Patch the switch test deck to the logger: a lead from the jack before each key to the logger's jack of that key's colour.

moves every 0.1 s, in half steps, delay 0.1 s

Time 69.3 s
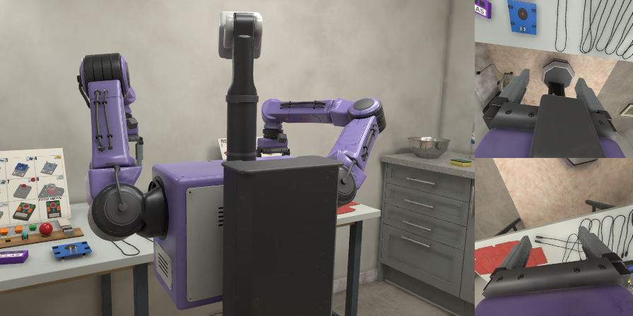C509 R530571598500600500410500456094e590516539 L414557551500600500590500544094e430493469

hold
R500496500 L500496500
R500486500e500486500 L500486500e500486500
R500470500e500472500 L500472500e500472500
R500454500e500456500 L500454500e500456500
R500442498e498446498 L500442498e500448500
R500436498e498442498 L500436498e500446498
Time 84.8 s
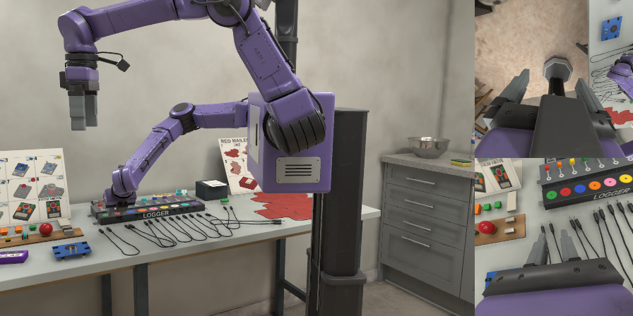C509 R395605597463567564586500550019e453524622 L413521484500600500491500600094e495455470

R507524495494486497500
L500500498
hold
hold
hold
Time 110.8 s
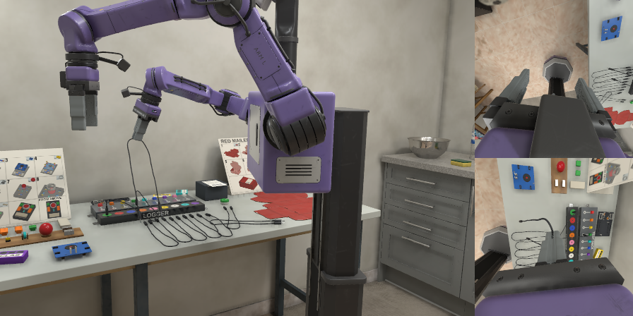C509 R411541606464593503442475577002e490510659 L413521484500600500491500600094e495455470

R401516594494532503500
R419520574496522504500
R440518556498516502500
R464512534
hold
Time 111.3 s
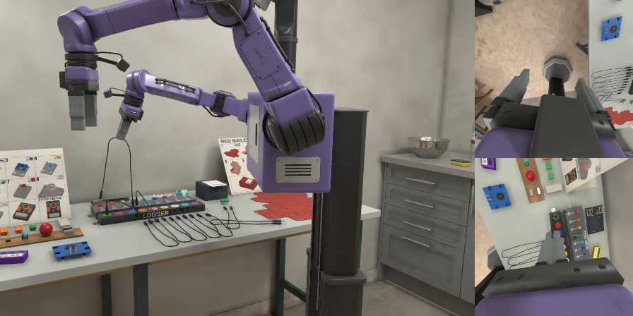C509 R393543623464593507459478588002e486511657 L413521484500600500491500600094e495455470

hold
hold
hold
hold
hold
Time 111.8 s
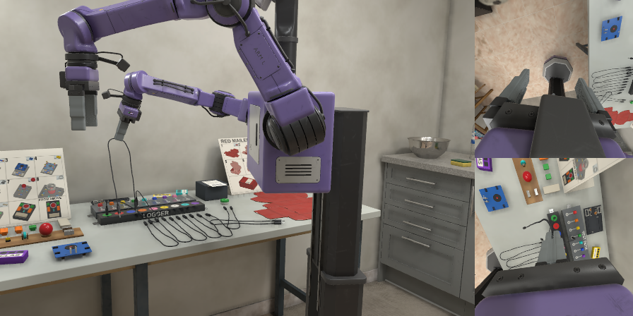C509 R392544624464593507460477589002e485511657 L413521484500600500491500600094e495455470

hold
R505522489
R511544477
R521574458496500496500
R531590441493500489500
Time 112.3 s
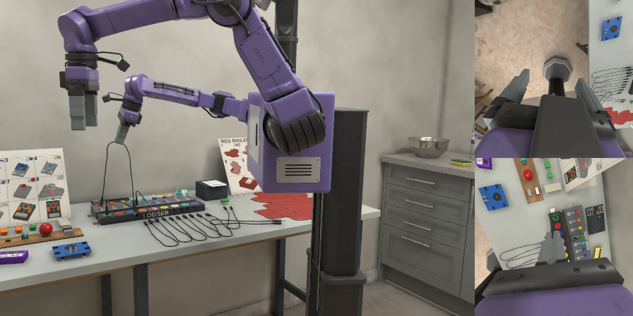C509 R393548622464593507460477589002e485511657 L413521484500600500491500600094e495455470

R541604420492500483500
R549610403492498479500
R554610389492498479500e464524480
R559606384492498479500
R559602382492500479500
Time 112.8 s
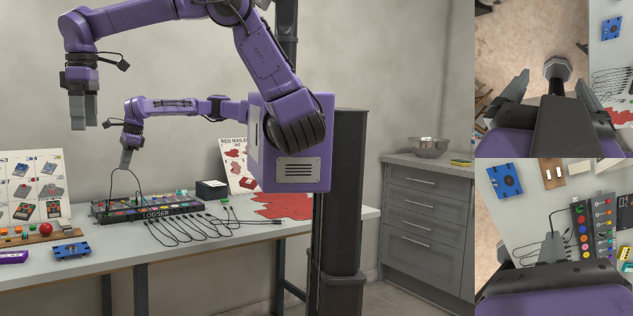C509 R402570604476597503457487589002e482514655 L413521484500600500491500600094e495455470

R561600382494500479500
R561600382496500479500
R559600382496500479500
R559602384498500478500e435536433
R557604386500500480500e438544427
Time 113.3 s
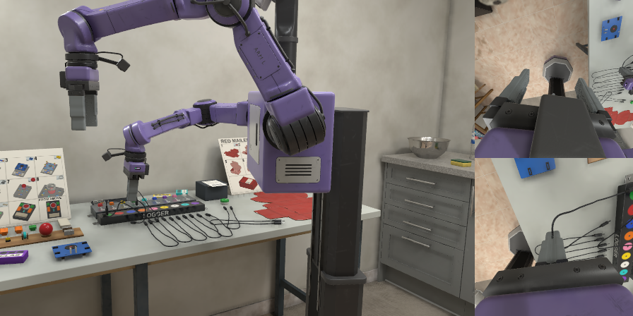C509 R414591579491600499456496590002e470519646 L413521484500600500491500600094e495455470

R557606387500500484500e442550421
R554608393501500490500e450552420
R546602407e462550427
R541592422e473550437
R528576443e483544450
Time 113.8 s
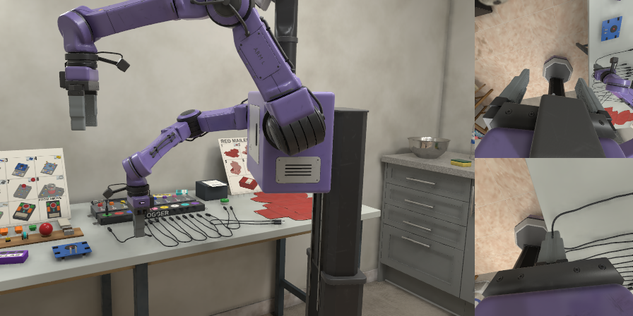C509 R425614557501600501456500590002e458529630 L413521484500600500491500600094e495455470

R521558458498500502517
R511534477
hold
hold
R502500500
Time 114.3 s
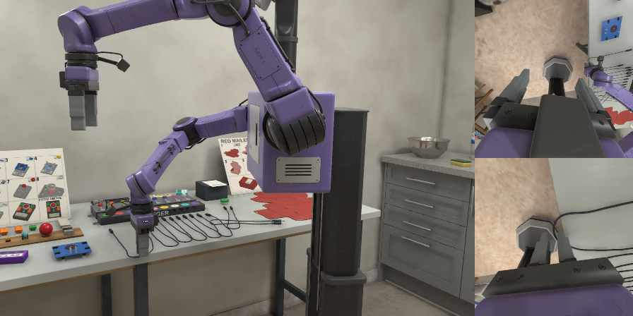C509 R429623550500600500456500590019e456535622 L413521484500600500491500600094e495455470

hold
hold
R500500500
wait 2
R500474502
R499446506500502500500
R500402520497514506500e510450541
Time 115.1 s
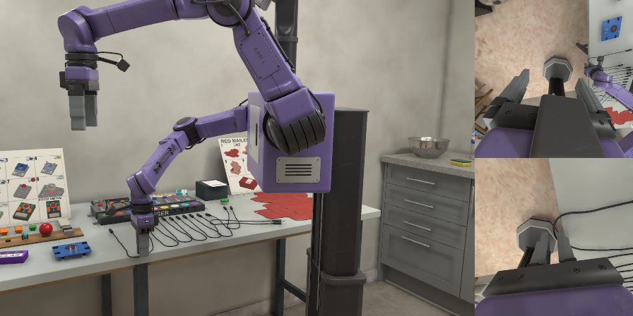C509 R429623550500600500456500590019e456535623 L413521484500600500491500600094e495455470

R502376540497530512500e525438567
R505366567494550519500
R506374589493564523500
R508394612495572528500
R507414619497572528500e590464596
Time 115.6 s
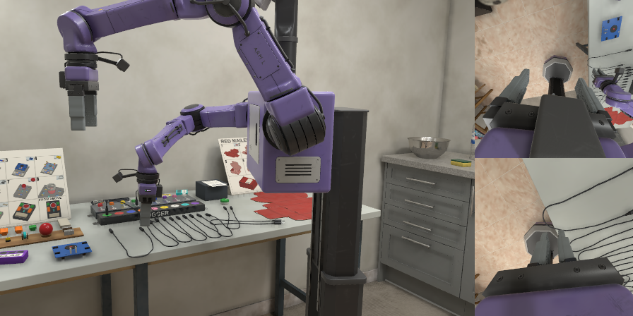C509 R429599559490599498478500597019e462523637 L413521484500600500491500600094e495455470

R504444589500552520500
R503472551
R500490516502510504500
hold
hold
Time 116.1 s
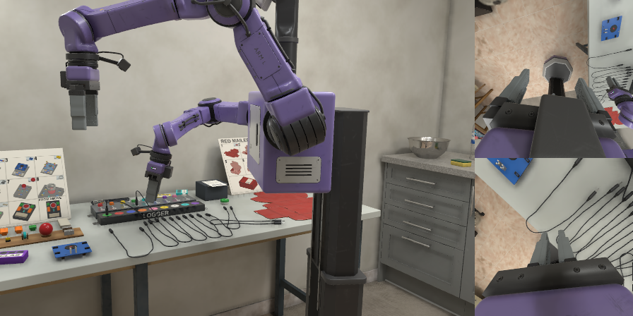C509 R430588575477597502511501599019e475518650 L413521485500600500491500600094e495455470

hold
B500500504
B500500515
B500500532
R498500496 L501500494 B500500548
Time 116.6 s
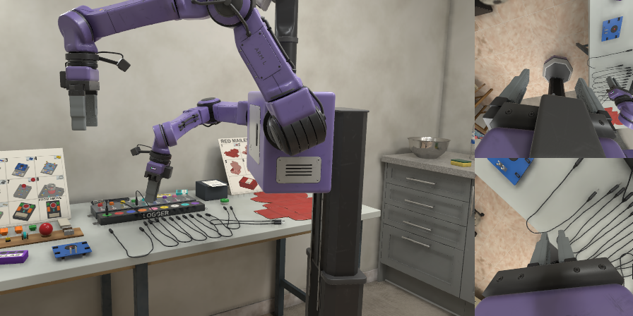C509 R430588574477597502510501600019e473518649 L414521483500600500490500599094e496455470

B500500561
R501500494 L503500492 B500500570
B500500575
R502500498 B500500574
B500500569
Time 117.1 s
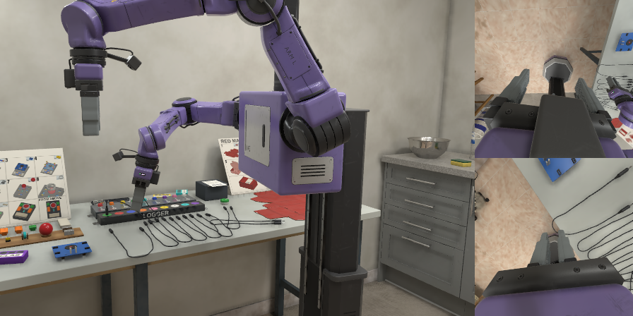C509 R424588548477597497488500599019e450518631 L428521456500600500469500595094e511455461

B500500559
B500500547
R500500502 B500500531
R500500504 B500500515
R499500506 L497500506
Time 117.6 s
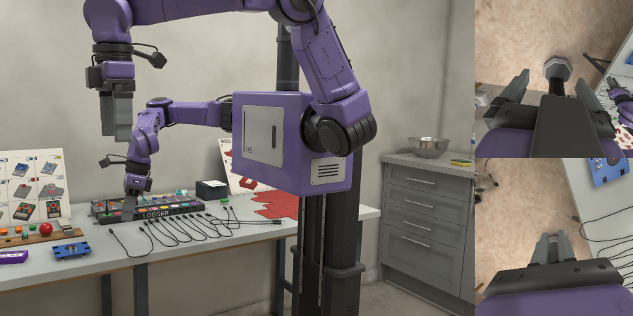C509 R423588525478597493469500595019e433518611 L446521435500600500451500587094e526455456

hold
hold
hold
hold
R497500506499516506500
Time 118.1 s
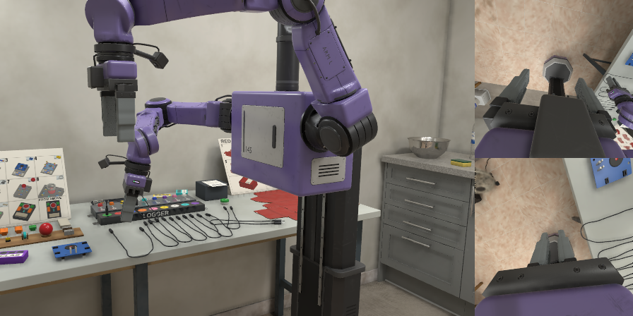C509 R423588525478597492469500595019e432518611 L446521435500600500450500587094e526455456

R494502517496532514500
R483508546496552522500
R471514577497566526500
R458522608501572528500
R452526628503572528500e541516563
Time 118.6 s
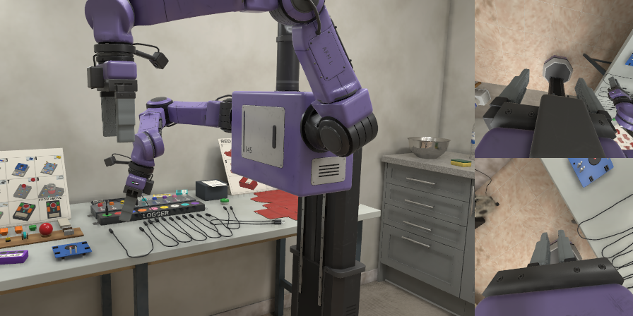C509 R421589531467594497493500600019e434517614 L446521435500600500450500587094e526455456

R446532641505568527500e547518568
R444536647507566527500e549522564
R443542649511564525500
R446546647514564524500
R446552643516564522500
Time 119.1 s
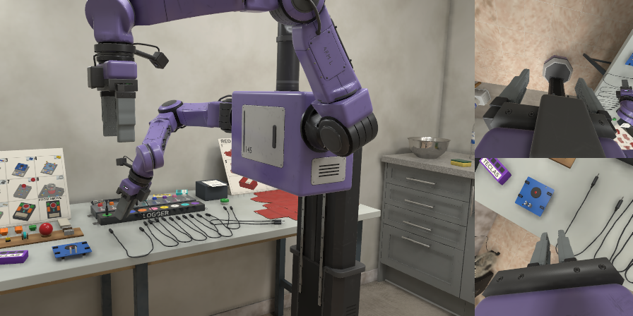C509 R410596559454586520541501591019e443521627 L446521435500600500450500587094e526455456

R449556635518566520500
R455558618520564518500
R464556593520558516500
R475546562517546512500
R486534535511532509500
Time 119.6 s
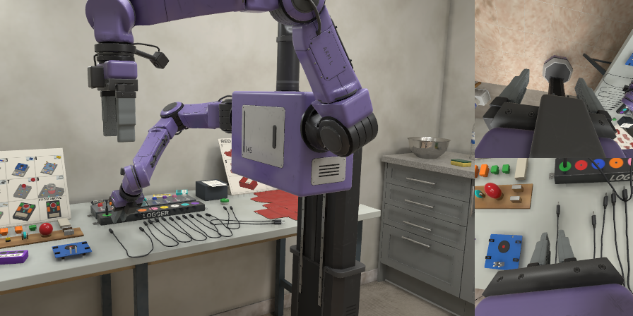C509 R400607586458575551578500563019e443523627 L446521435500600500450500587094e526455456

R494518515508518505500
hold
R502500502
hold
hold
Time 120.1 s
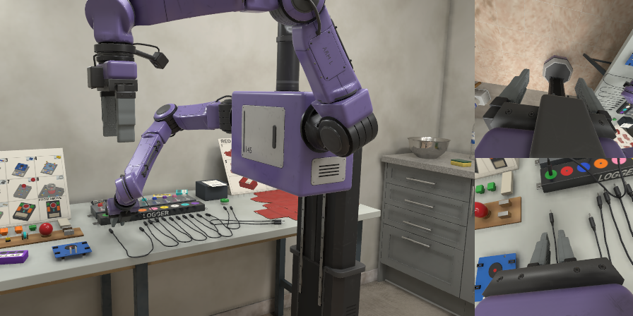C509 R398611590464570561586500551019e439524622 L446521435500600500450500587094e526455456

R500500500
R493506507506500503500
R483514522515500510500e492516485
R474522535525500515500
R469526541530500519500
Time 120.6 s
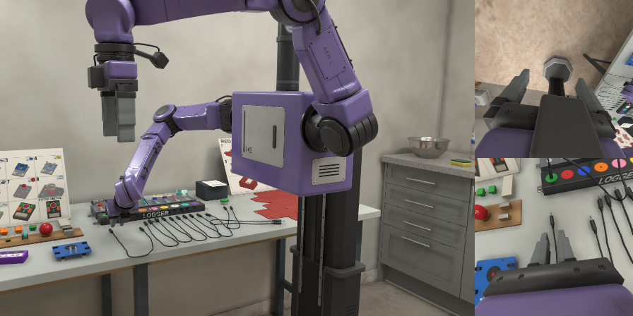C509 R397613592462566564586500551019e439525621 L446521435500600500450500587094e526455456

R469530541526500517500
R474536539
R480538534508500505500
R485536527
R492526517
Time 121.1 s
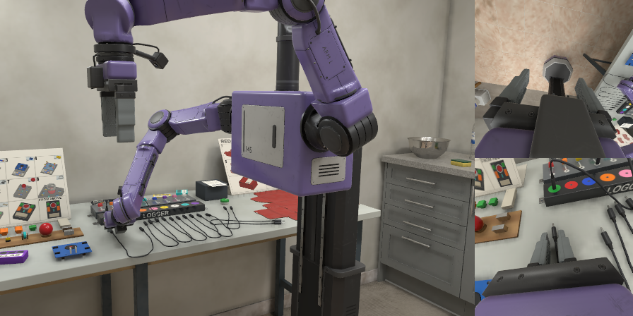C509 R391620600457553573586500551019e436530615 L446521435500600500450500587094e526455456

hold
R500504502
R500500500
R500500500500500500481
hold
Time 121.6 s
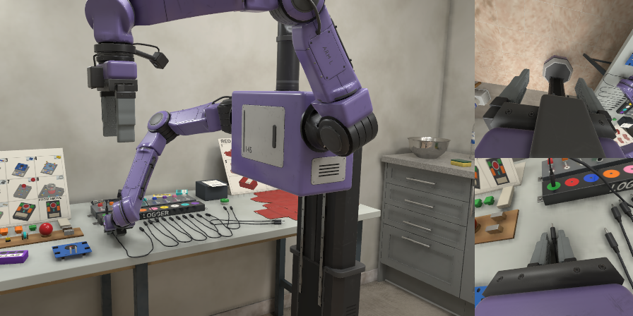C509 R390622602457553573586500551017e435531614 L446521435500600500450500587094e526455456

hold
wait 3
R500474502496500498500
R500444504490500495500
R498406514477500485500
R499382524462502478500
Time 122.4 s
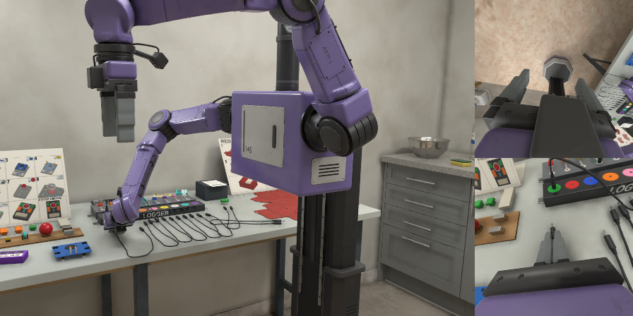C509 R390619602457555572586500551005e437529617 L445521435500600500450500587094e526455456

R498370540449504470500
R498372552441506467500
R495386568437510465500
R493400578433514465500
R490420587431520464500
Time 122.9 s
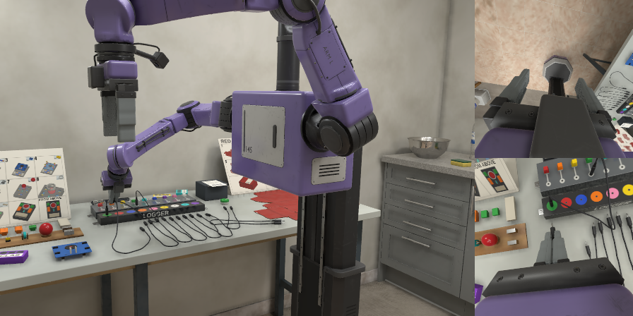C509 R390594610473583549588500548005e460521641 L446521435500600500450500587094e526455456

R490438591431524466500e544508521
R490462593431532470500e523498511
R492480592430538476500e504498502
R493502586432546480500
R493520578435552487500
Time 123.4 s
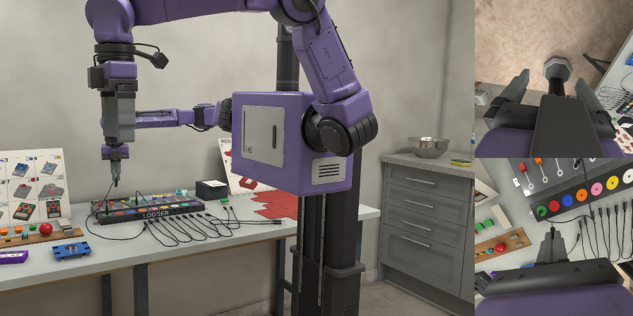C509 R388582629500600504595499531005e470523646 L446521435500600500450500587094e526455456

R497544568441558491500
R498560558444562498500
R501580546449566503500
R502590536457570505500
R503592525469566507500
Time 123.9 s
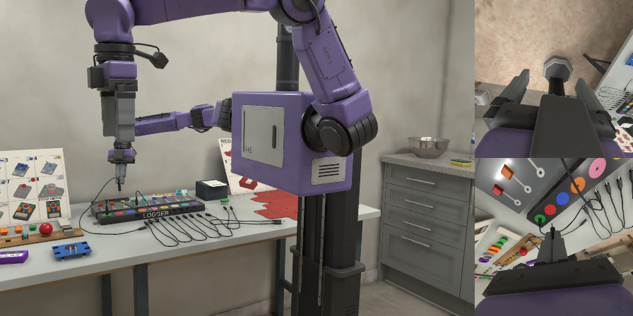C509 R387591643498591460600498491005e468524645 L446521435500600500450500587094e526455456

R504584515479556506500
R504558496489536505500
R502532482
R499510470
R498502466
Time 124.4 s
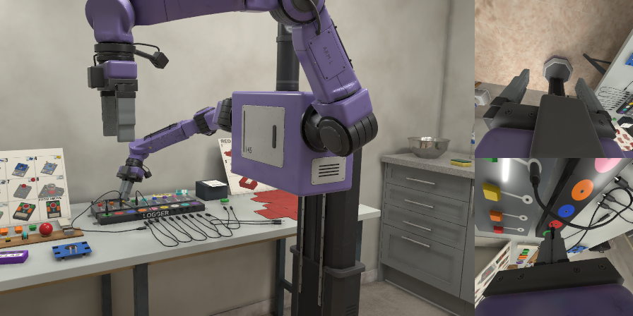C509 R388606645478584450590498457005e472527646 L446521435500600500450500587094e526455456

R499504474
R500508486
R500516496
R500518498
R500514500
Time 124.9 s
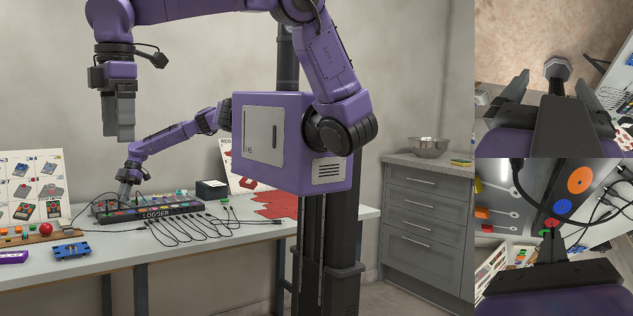C509 R387608641478584450590498457005e473527647 L446521435500600500450500587094e526455456

R500508500
hold
hold
hold
R500516500
R500530500
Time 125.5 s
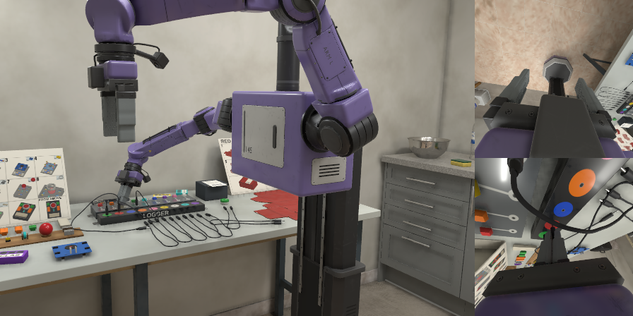C509 R387609641478584450590498457005e472527646 L446521435500600500450500587094e526455456

R500538498
R500540500
R502536502
R502532502
R502518502
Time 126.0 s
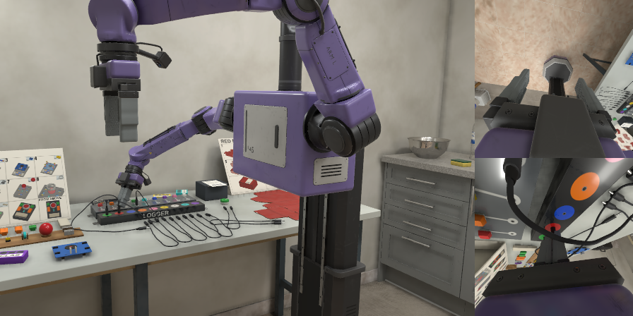C509 R387611641475582448590499456005e469527645 L447521434499600500450500587094e526455456

R502502502
R502498502
hold
hold
hold
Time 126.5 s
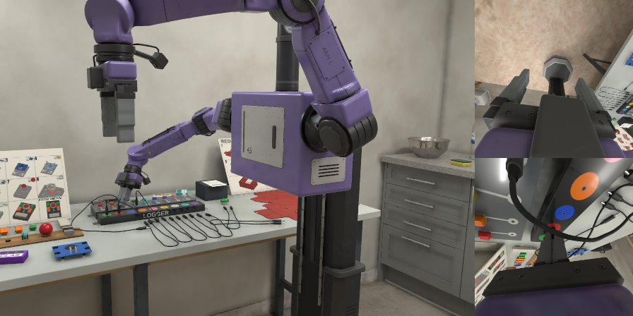C509 R387611641478584450590497457005e471527646 L445521435500600500450500587094e526455456

hold
hold
R500498500498500500514
hold
R500498500500500500500
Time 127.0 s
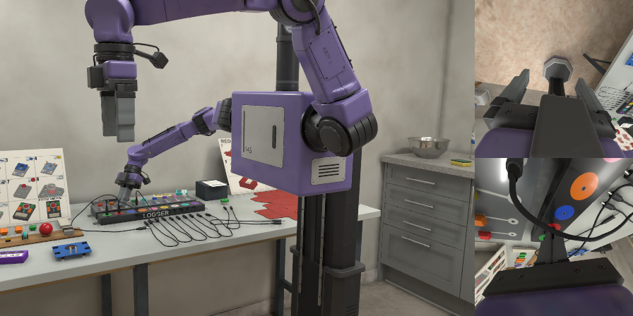C509 R387611641478584450590498457010e471527646 L446521435500600500450500587094e526455456

hold
R504486500
R508464505
R519436494504502496500
R528414469515506494500
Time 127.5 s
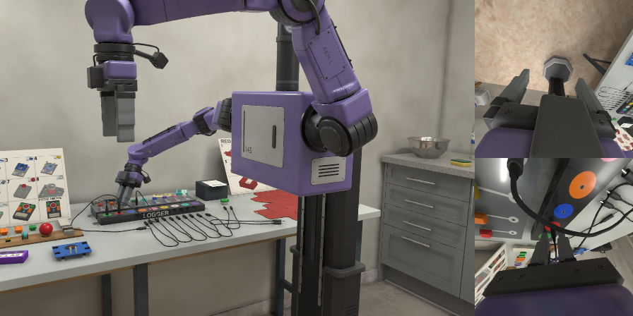C509 R388609641478584450590498457019e472527646 L445521435500600500450500587094e526455456

R534416443532514483500
R532434427553522472500
R527462416567528461500
R522488410571532454500
R520510408570534449500
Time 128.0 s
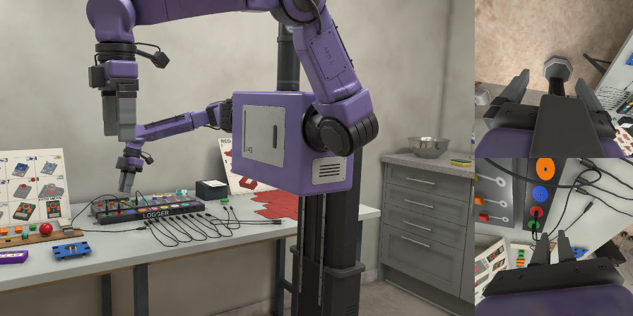C509 R394594631487596474584497447019e482520650 L446521435500600500450500587094e526455456

R520526408568536447500
R522538410567536443500
R521550416563534439500
R518560428557534438500
R512566443551530441500
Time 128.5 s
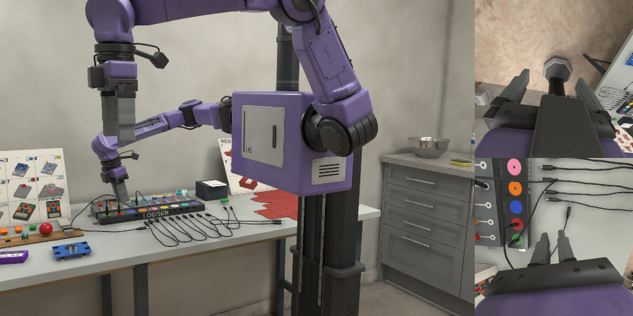C509 R398599612525594521567498426019e455521638 L446521435500600500450500587094e526455456

R508562461539524452500
R507548477528518465500
R505530489516510480500
R504514496507506491500
R502504498
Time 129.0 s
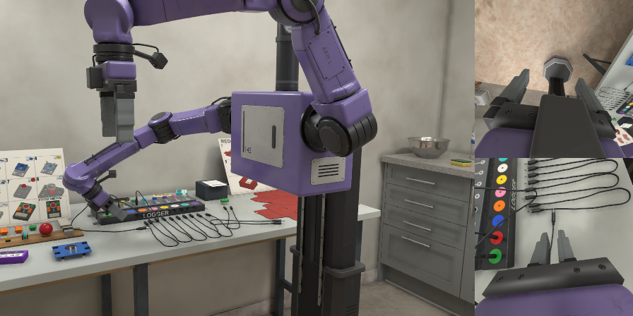C509 R400611604559572537553500415019e435531614 L445521435500600500450500587094e526455456

hold
hold
hold
R513506509507498489500
R528514521513498477500
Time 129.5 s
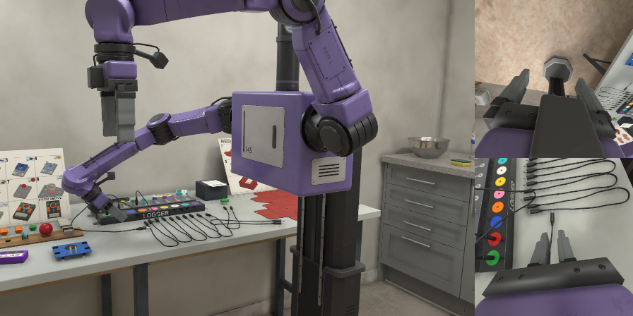C509 R400612604560571537552500415019e435532612 L446521435500600500450500587094e526455456

R539522528519498470500
R541526531519498470500
R539534526514498479500
R538540524507500489500
R532538520502500496500
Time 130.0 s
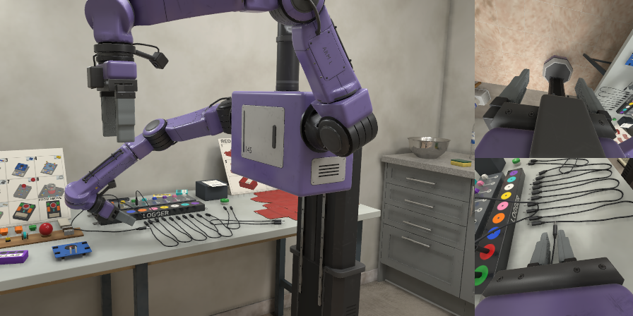C509 R408617609571554545554500416019e433537606 L446521435500600500450500587094e526455456

R523532515
R513518507
hold
hold
R500500500
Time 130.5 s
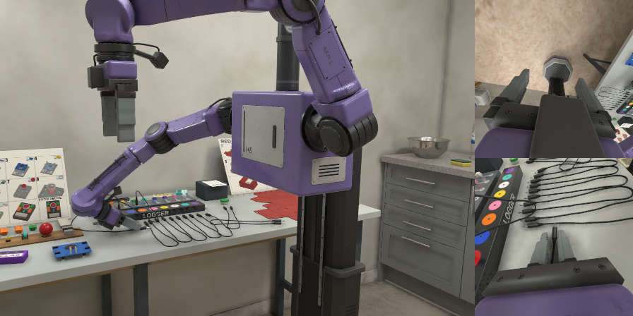C509 R412622612572553545553500415019e434540607 L446521435500600500450500587094e526455456

hold
R500500500500500500481
hold
hold
hold
hold
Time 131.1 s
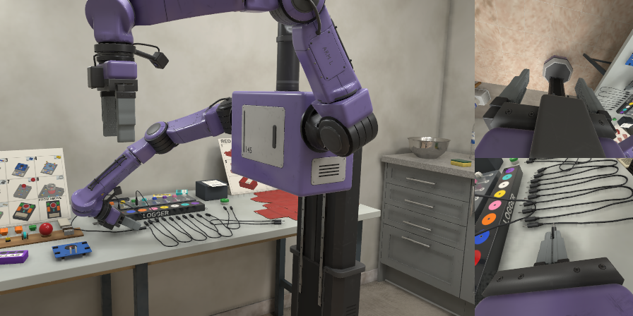C509 R412622612572553545553500416005e434540607 L446521435500600500450500587094e526455456

hold
R490494495493500509500
R483482490488500521500e517472548
R477456491476502540500
R476430497468504553500
R473400509463504560500
R470384521463504560500
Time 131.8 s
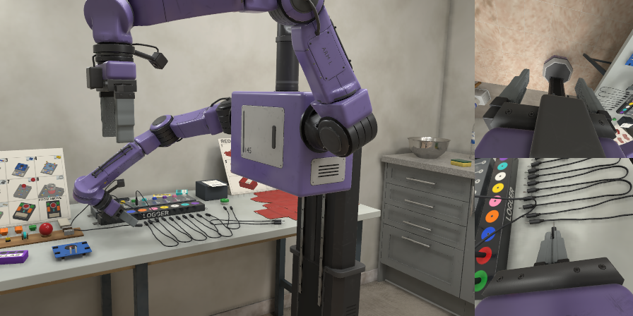C509 R408617610561570538553500415005e439532619 L445521435500600500450500587094e526455456

R460376536468506557500
R451376547470506553500
R437384561472506551500
R428394573472506551500
R416412585474506553500
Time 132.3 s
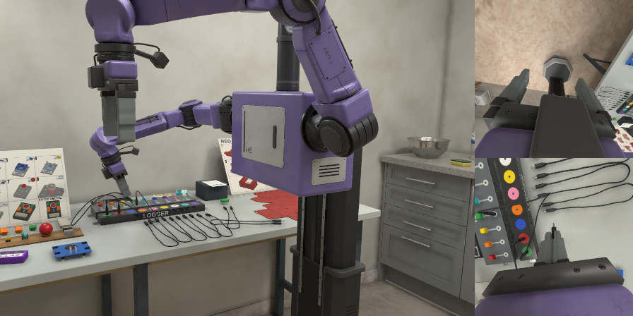C509 R399592618526595516549501413005e460519641 L446521435500600500450500587094e526455456

R409430593474508555500e555494526
R403460600473508559500e544498519
R400486602473508561500
R409526599473508565500
R420558588475510566500
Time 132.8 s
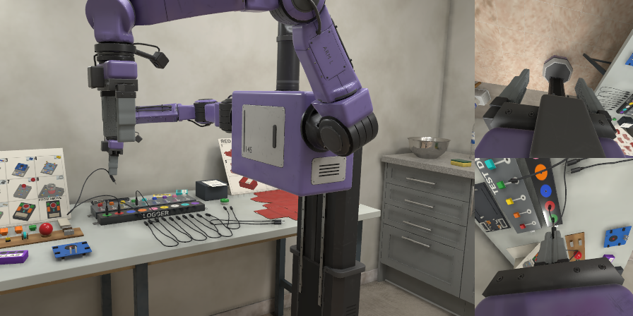C509 R381579637487599496544502410005e471518646 L446521435500600500450500587094e526455456

R442592570479510560500
R462614550484508551500
R483618530492506533500
R494606515
R499576506
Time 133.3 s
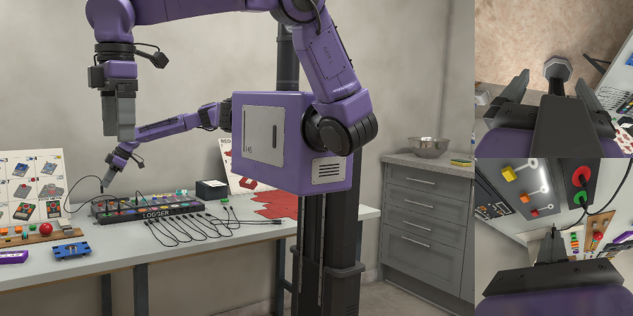C509 R369596651450585484537505407005e475523648 L446521435500600500450500587094e526455456

R502546500
R500524500
R502516498
R500518500
R502520500
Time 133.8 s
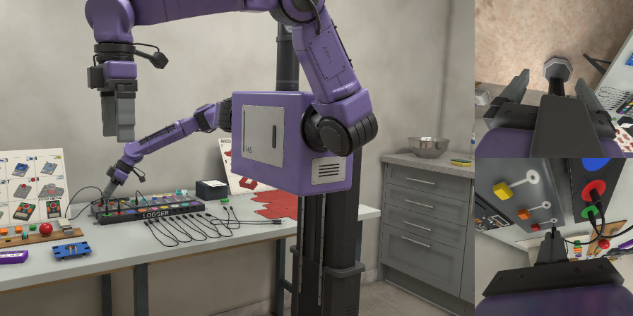C509 R368607651447584485537506407005e472524647 L446521435500600500450500587094e526455456

R500516500
hold
hold
hold
hold
R500518500
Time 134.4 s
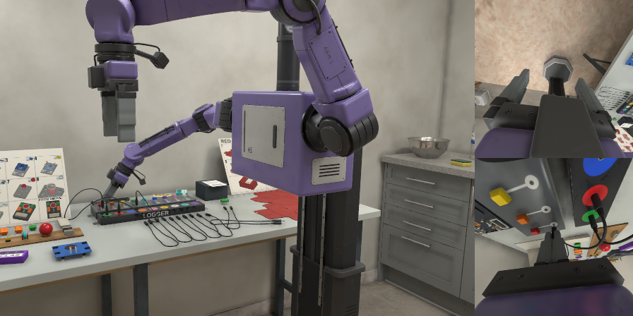C509 R369609651447583484536506407005e471524646 L446521435500600500450500587094e526455456

R500530500
R500540500
R502542500500500498500
R500536502
R502534502
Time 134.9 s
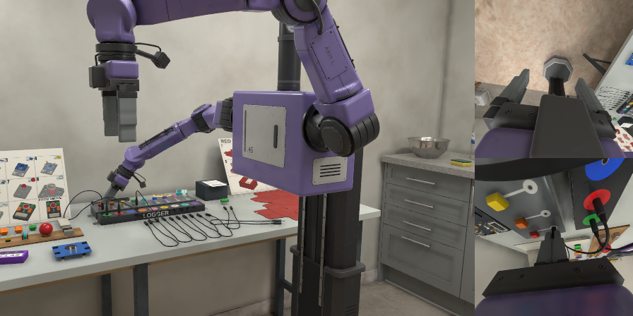C509 R368611651445582484536506407005e469525645 L447521434500600500450500587094e526455456

R500518502
R500502502
R500498502
R500496502
hold
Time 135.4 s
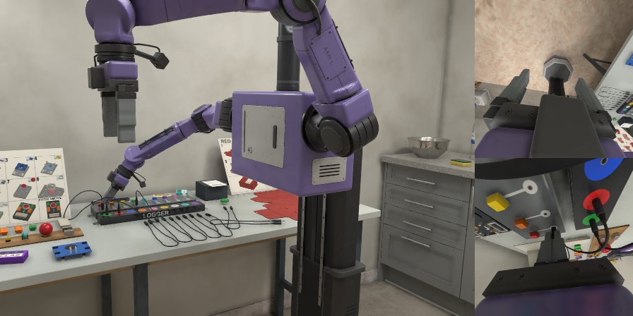C509 R368611651447583484536505407005e470525646 L446521435500600500450500587094e526455456

hold
hold
hold
R500498500500500502514
hold
